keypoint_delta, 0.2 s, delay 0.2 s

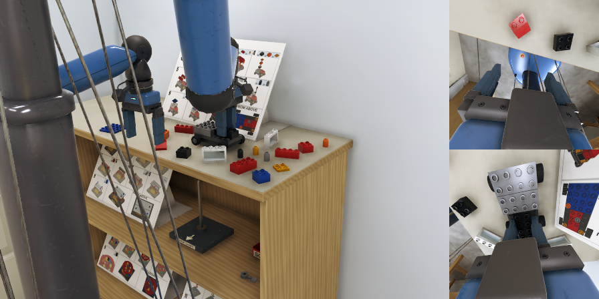R -7 408 1201, 0 100 0, 64 0 77, 30. L -222 392 1123, 0 100 0, 81 0 -59, 94. Base. Camera 458, -1 36 93, 100 3 0

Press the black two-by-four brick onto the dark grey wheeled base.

R499501501496501490509501506 L500500500 B500500500
